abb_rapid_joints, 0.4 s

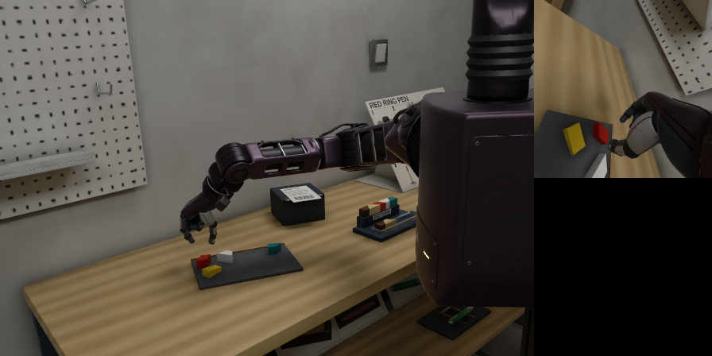R joints 41 69 -44 105 43 -70 38, 505 -377 70, -4 -20 -98, 99 -13 -1, 19, tips 12 17 104, 13 62 105, 5 36 62, -8 34 56, -18 33 50. Torso joints 660. Base. Camera 239 553 481, 12 -95 -28, -99 -11 -5
MoveAbsJ [40.6,68.7,-44.3,104.9,42.9,-69.7,37.7], vmax, fine, tool0;
g_MoveTo 19.2;
Set_thumb [12.3,17.2,104.4];
Set_index [12.9,61.7,105.1];
Set_middle [5.2,36.2,62.3];
Set_ring [-8.1,33.6,55.6];
Set_little [-18.0,33.1,49.6];
Set_torso [659.9];
Set_base [0.0,0.0,0.0];

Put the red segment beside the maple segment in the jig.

MoveAbsJ [40.1,68.0,-44.8,103.9,41.7,-68.5,37.6], vmax, fine, tool0;
g_MoveTo 19.1;
Set_thumb [12.4,17.3,104.4];
Set_index [12.8,62.1,105.1];
Set_middle [5.2,36.2,62.4];
Set_little [-17.9,33.1,49.7];
